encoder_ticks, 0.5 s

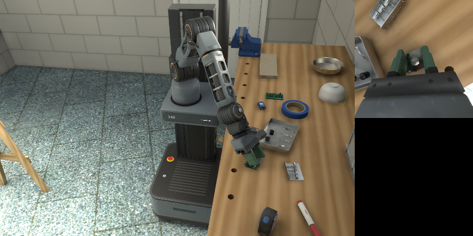R joints -34 31 104 -117 -19 -83, 495 356 910, 30 55 -78, 87 -49 -1, 36. Torso joints 456. Camera 1310 310 1699, -77 -22 -60, -23 97 -6
1665,2400,3236,719,1830,1101,36,456

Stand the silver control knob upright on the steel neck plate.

1674,2332,3254,625,1799,1198,94,456
